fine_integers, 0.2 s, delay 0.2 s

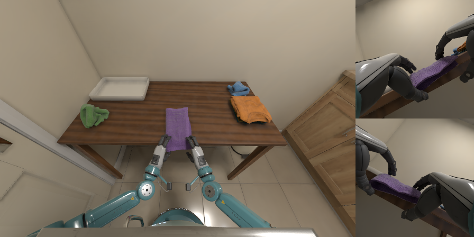R 450 -55 790, 77 36 -54, 57 0 82, 72, tips 15 4 124, 21 90 125, 5 90 125. L 452 46 796, 77 -36 -53, -57 0 -82, 71, tips 15 -4 125, 21 -90 126, 4 -90 125. Base. Head 0 49. Camera 149 0 1353, 66 0 -75, 0 -100 0
45007,-5518,78972,15499,18826,12106,7154,1483,351,12444,2136,9036,12536,474,8974,12493,45193,4607,79645,-15493,18817,-12119,7119,1525,-389,12459,2108,-9013,12555,371,-9004,12522,0,0,0,-7,8495

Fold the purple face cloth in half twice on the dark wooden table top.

46801,-5486,80294,15502,18848,12113,6726,1480,636,12443,2137,8749,12534,430,8836,12473,46825,4615,80330,-15493,18810,-12127,6586,1524,-944,12458,2109,-8721,12552,370,-8869,12520,6,0,0,12,8501
